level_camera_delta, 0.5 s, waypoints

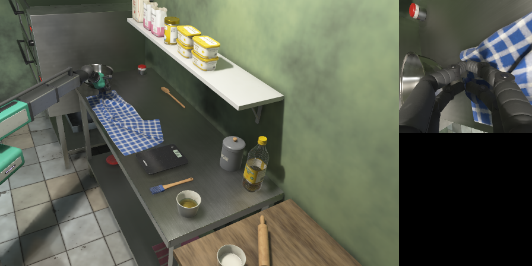R -487 948 1823, 21 68 70, 25 65 -71, 0, tips 18 -3 147, 18 7 147, -18 8 146, -18 -9 146. Camera 1039, 5 56 83, 100 -9 0

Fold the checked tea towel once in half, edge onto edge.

R579459497517505479500t500516491i500477488m500482490r500519490
